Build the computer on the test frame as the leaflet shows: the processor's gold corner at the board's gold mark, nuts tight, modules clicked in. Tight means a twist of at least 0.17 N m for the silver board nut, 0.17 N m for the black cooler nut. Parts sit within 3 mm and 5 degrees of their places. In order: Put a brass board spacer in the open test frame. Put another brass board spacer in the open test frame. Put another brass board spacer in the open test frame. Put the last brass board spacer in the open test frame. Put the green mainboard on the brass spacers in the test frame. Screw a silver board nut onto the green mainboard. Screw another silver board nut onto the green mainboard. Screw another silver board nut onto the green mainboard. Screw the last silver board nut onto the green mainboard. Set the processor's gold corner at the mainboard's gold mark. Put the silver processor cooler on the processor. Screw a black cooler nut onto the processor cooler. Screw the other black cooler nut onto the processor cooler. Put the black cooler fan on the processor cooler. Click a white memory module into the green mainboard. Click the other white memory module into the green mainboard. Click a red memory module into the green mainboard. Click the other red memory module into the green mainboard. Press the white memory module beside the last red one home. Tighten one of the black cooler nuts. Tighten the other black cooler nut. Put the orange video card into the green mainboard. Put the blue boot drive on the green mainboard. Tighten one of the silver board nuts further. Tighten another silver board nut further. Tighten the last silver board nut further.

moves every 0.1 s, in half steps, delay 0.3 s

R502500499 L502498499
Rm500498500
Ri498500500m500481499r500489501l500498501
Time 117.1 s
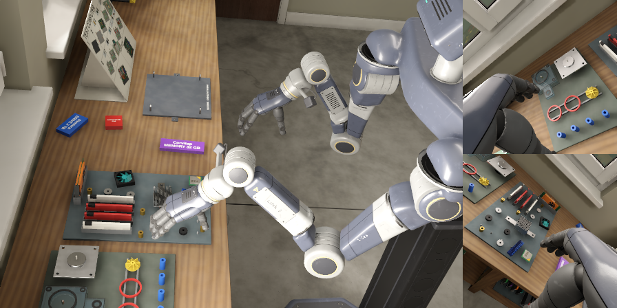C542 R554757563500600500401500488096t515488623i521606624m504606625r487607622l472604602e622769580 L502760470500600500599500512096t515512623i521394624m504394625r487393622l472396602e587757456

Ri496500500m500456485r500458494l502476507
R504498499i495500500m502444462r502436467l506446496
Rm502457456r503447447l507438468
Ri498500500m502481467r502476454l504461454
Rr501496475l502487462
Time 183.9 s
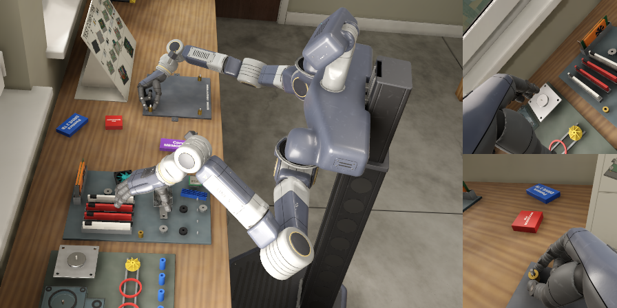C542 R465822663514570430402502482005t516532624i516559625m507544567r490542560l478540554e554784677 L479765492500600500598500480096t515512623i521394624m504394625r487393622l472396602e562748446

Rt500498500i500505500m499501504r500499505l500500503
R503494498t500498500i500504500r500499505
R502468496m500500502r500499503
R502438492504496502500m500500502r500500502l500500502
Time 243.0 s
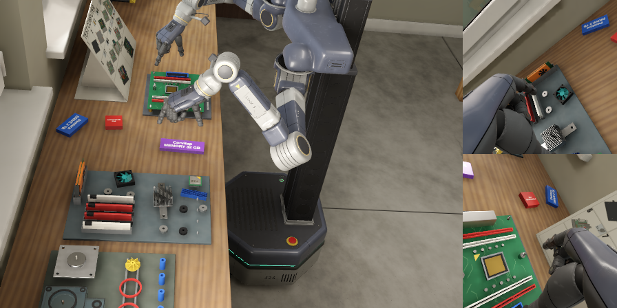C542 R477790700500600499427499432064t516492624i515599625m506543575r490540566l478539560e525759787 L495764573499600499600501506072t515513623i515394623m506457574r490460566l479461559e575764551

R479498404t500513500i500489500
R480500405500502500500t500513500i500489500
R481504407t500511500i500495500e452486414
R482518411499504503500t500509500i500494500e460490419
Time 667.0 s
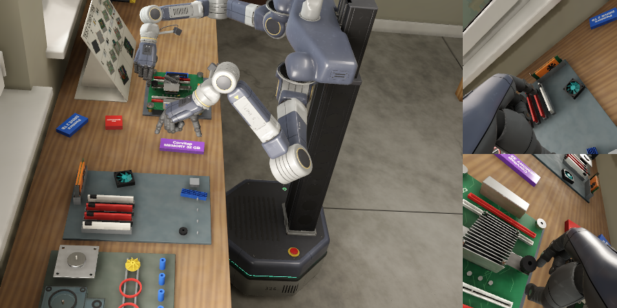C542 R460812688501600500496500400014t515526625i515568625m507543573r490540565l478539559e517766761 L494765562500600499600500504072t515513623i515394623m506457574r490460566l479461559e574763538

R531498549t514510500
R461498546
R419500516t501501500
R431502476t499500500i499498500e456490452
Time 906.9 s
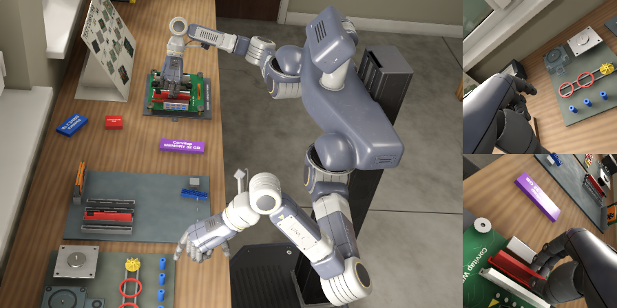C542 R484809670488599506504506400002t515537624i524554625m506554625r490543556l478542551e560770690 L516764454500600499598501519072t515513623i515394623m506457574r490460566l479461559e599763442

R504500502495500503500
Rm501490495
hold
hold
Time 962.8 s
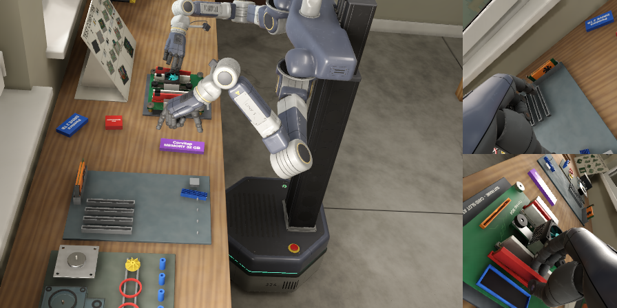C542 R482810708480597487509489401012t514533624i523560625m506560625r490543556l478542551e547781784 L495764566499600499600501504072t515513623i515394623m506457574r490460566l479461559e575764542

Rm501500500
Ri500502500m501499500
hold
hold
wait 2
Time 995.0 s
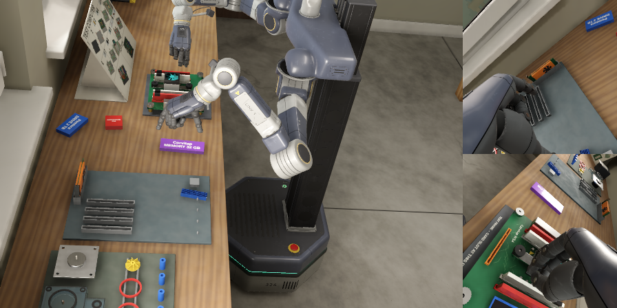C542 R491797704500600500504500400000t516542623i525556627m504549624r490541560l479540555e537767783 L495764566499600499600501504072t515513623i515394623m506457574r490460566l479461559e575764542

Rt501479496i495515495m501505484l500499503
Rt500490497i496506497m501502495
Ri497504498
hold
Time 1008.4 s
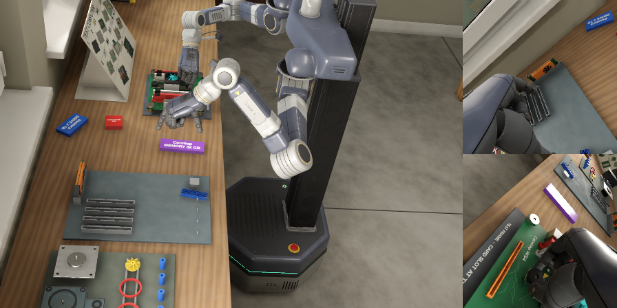C542 R498812690490599499509500400008t512529624i516560624m507545563r490543556l478542551e537777780 L495764566499600499600501504072t515513623i515394623m506457574r490460566l479461559e575764542

Rt500498500i500502500
Rt500497500i500502500
Rt500496500i500503500
Rt502495500i500506500m500499505r500498504l501498502
R503500501t503497500m500498507r500499504l501497503
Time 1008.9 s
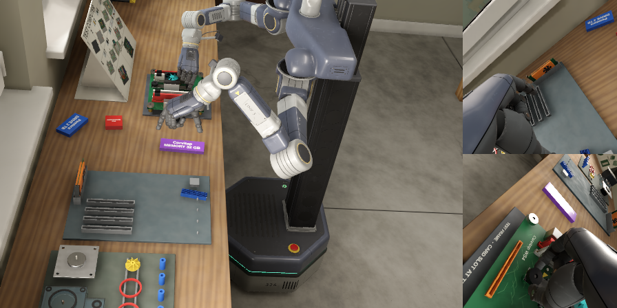C542 R498812690489599499508500400012t512527624i516564625m507545563r490543556l478542551e537777780 L495764566500600499600501504072t515513623i515394623m506457574r490460566l479461559e575764542

Rt503499500i500503500m500499509r500498507l500498505
Rt501501501l500499504
Rm500501504r500500504
Rt500501500r500500502l501500502
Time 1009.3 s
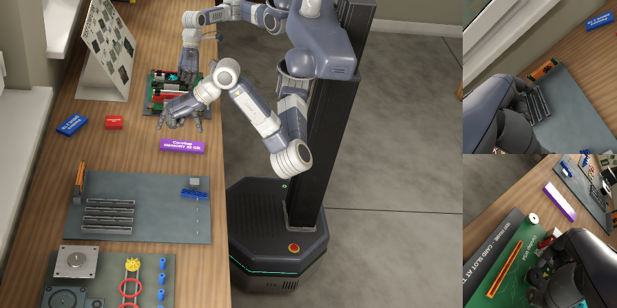C542 R498812690489599500508500400018t514523624i516569625m507543569r490541560l479539554e537777780 L495764566499600499600501504072t515513623i515394623m506457574r490460566l479461559e575764542

Ri499500501m500500502r500500502
Rl500500502
Rr500500502l500500502
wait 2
R501474502t500496500i500503499
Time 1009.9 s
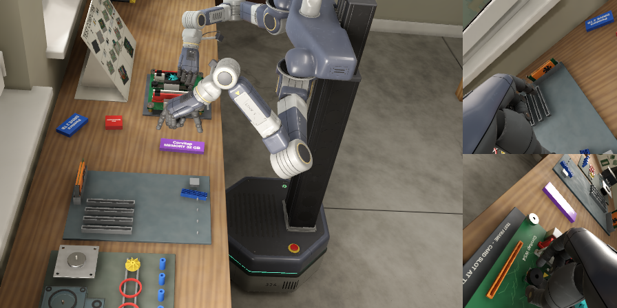C542 R498812690489599500508500400017t515524624i515570626m507543574r490541566l479539559e537777780 L495764566499600499600501504072t515513623i515394623m506457574r490460566l479461559e575764542

R497448502499498498500r500499500e480468499
R483434499499492496500i500503500e464456490
R463432498501490494500
R440448497501488494500
R423470496501488494500
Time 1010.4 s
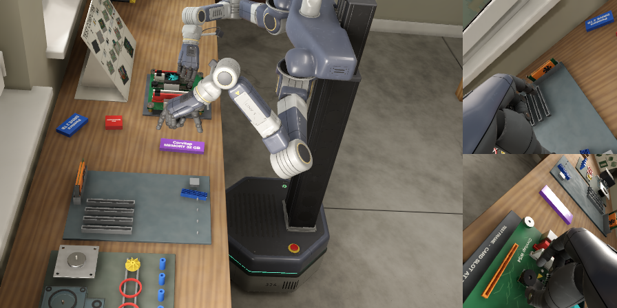C542 R497805690490600499510500400022t515521624i515572625m507543574r490540566l479539559e533771779 L495764566499600499600501504072t515513623i515394623m506457574r490460566l479461559e575764542

R414488497501488494500e445478450
R414504497501488494500e451482449
R424526498501490494500e457494447
R438542501502490496500
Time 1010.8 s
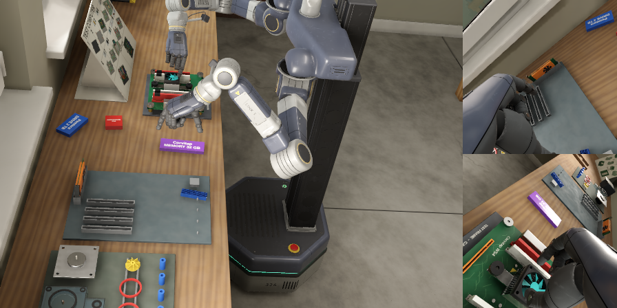C542 R482795689495600499519500402023t514520624i515573626m507543574r490540566l479539559e521764770 L495764566500600499600501504072t515513623i515394623m506457574r490460566l479461559e575764542

R462548501502492499500
R487546502502496499500
R499528503500498500500
R501508502
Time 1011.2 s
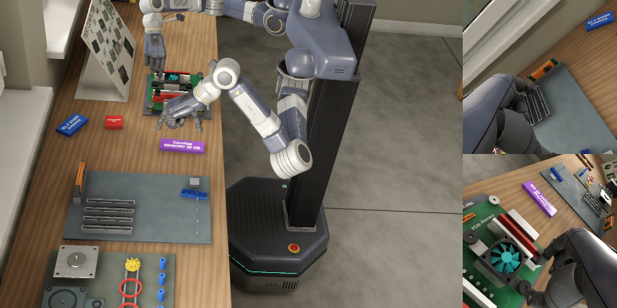C542 R467802688500600500527500404023t514520624i515573626m507543574r490540566l479539559e514765760 L495764566500600499600501504072t515513623i515394623m506457574r490460566l479461559e575764542

hold
hold
hold
hold
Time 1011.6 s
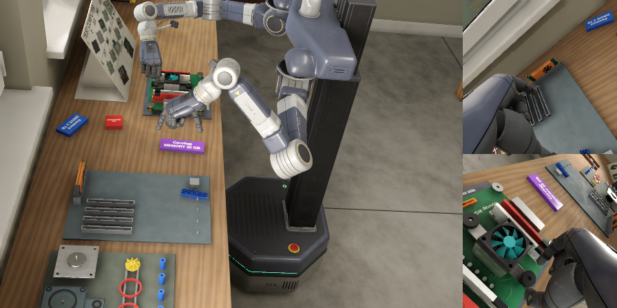C542 R466807688500600500529500404023t514520624i515573626m507543574r490540566l479539559e514767759 L495764566499600499600501504072t515513623i515394623m506457574r490460566l479461559e575764542

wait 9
Rt500503501i500496500
Rt501507499i501492498m499500499
Rt500502500i500497500m499500500
Rt501508498i501492498m500500499r500500499
Rt501518495i502482495m500500497r500500497l500501498
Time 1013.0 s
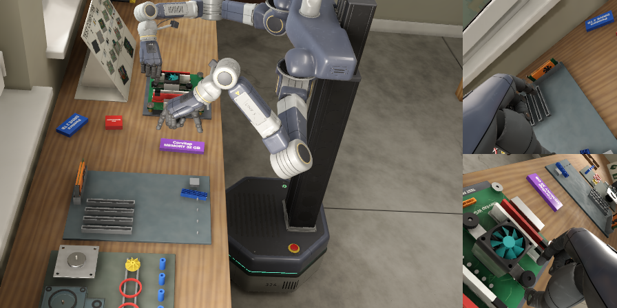C542 R466807688500600500528500404019t515523624i515570625m507543574r490540566l479539559e514767759 L495764566499600499600501504072t515513623i515394623m506457574r490460566l479461559e575764542

R503508501t500501500i500498500m500500501r500501500l501500500
R503520501t500494502i499507502r500500501l500500501
R501524502t499489503
R501522502
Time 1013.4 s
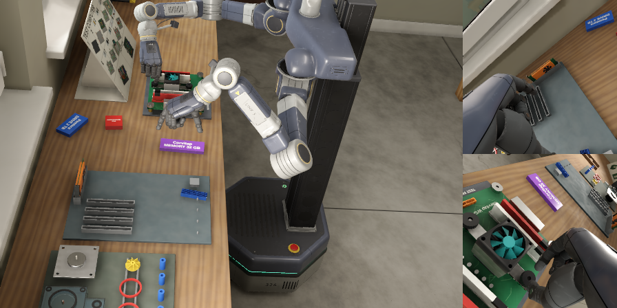C542 R466808688500600500528500404000t516536621i517556622m506543572r490540564l479539558e514768759 L495764566499600499600501504072t515513623i515394623m506457574r490460566l479461559e575764542

R503514501
hold
hold
hold
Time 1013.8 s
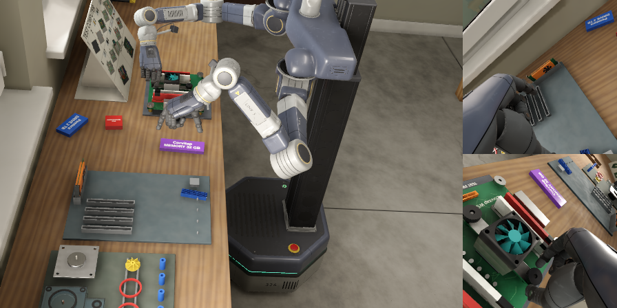C542 R466812688500600500528500404016t515525624i515568625m506543575r490540566l478539560e515770759 L495764566500600499600501504072t515513623i515394623m506457574r490460566l479461559e575764542

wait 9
Rt500505500i500496500
Ri500495500
R504500502t500505500i500495500
Rt500499500i500494500
Rt500499500i500494500
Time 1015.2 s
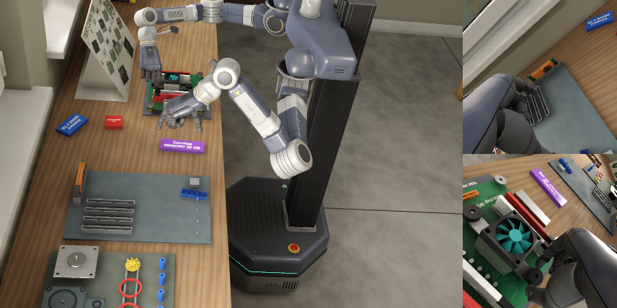C542 R466812688500600500528500404012t515527624i515566626m506543575r490540566l478539560e515770759 L495764566499600499600501504072t515513623i515394623m506457574r490460566l479461559e575764542

Rt501502500i500498500
Rt502517495i502486495m500500498r500500499l501500498
Rt504532488i505474487m500500497r500500497l501500497
Rt505540481i507465480
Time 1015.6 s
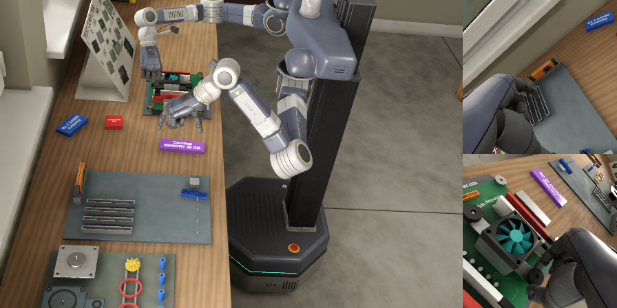C542 R466812688500600500529500404011t514526625i515562626m506543575r490540566l478539560e515770759 L495764566499600499600501504072t515513623i515394623m506457574r490460566l479461559e575764542

R501498502m500500497r500500497l501500497
Rt506538482m500500497r500500497
Rm500500497r500500497l500500498
Rm500500497r500500497l500500498
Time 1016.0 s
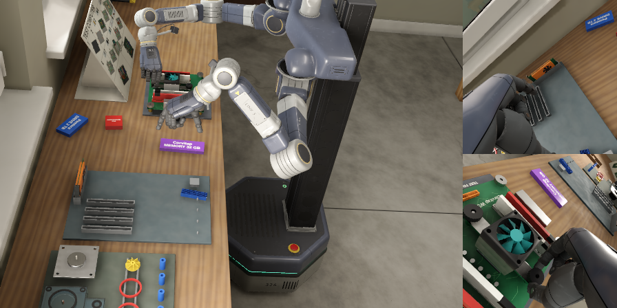C542 R466812688500600500528500404007t514530624i516561625m506543572r490540563l479539557e515770759 L495764566500600499600501504072t515513623i515394623m506457574r490460566l479461559e575764542

hold
R503498501500502500500m500500497r500500497l500501498
R503498501500508500500e502494506
R503498501500514500500t507538482m500500497r500501498l500501498
R503498501500516500500
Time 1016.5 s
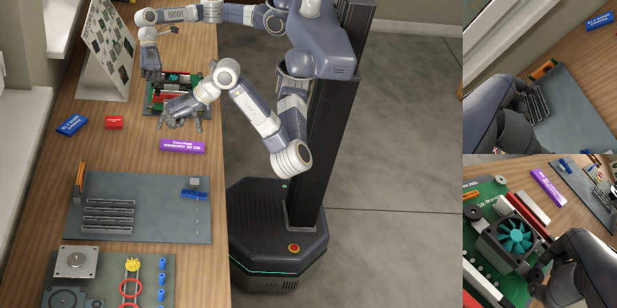C542 R466812688500600500528500404007t514530624i516561625m506544568r491540560l479539554e515771759 L495764566500600499600501504072t515513623i515394623m506457574r490460566l479461559e575764542

R501498502500518500500m500501497
R501498502500518500500r499501499l500501499
R500498500500518500500
hold
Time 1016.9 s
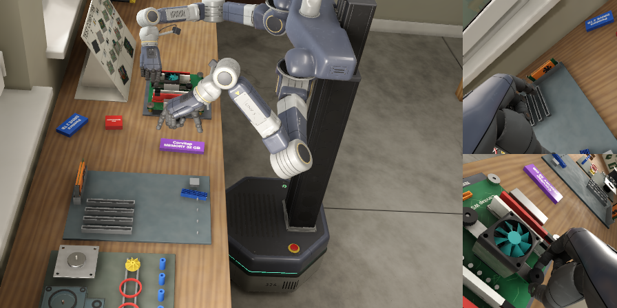C542 R466812688500600500518500402007t512530624i517560625m506544565r491540557l479540552e517770762 L495764566499600499600501504072t515513623i515394623m506457574r490460566l479461559e575764542

R501498502498504501500t511538482i506466481r500502499l500501499
hold
hold
Rt513538482
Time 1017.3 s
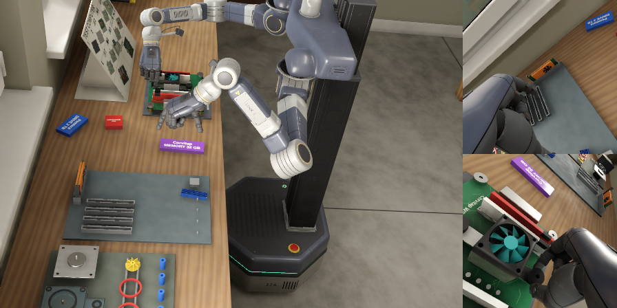C542 R466812688501600500508500400007t510530624i517560625m506545563r490541557l478541551e518771764 L495764566499600499600501504072t515513623i515394623m506457574r490460566l479461559e575764542

hold
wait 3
R500498500500506500500
R500498500500512500500t514538482i507466482
R501498502501514502500
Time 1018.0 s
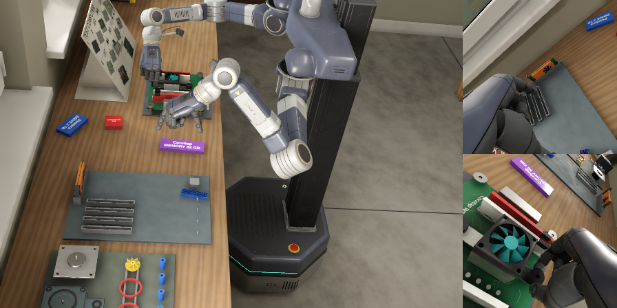C542 R466812688500600500508500400007t511530624i516560625m506545563r490543556l478542551e518771764 L495764566499600499600501504072t515513623i515394623m506457574r490460566l479461559e575764542

R501498502501514502500
R501498502500514500500
R501498502500514500500e504492509
hold
